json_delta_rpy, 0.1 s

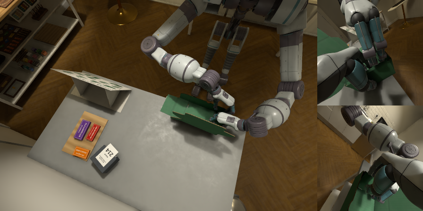R 626 74 950, 25 10 -96, 8 99 12, 40, tips 21 28 153, 29 87 154, 6 89 154. L 691 83 893, -1 -15 -99, 7 99 -15, 34, tips 21 -22 153, 32 -77 155, 5 -77 154. Base. Camera 1076 -119 1893, -34 -18 -93, -36 93 -5

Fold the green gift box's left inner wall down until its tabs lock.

{"right": {"position": {"x": -0.2, "y": 0.2, "z": -1.5}, "grip": 0.34}, "left": {"position": {"x": 0.6, "y": 0.0, "z": -1.8}, "rotation": {"roll": 1.2, "pitch": 0.0, "yaw": 0.1}, "grip": 0.28}}
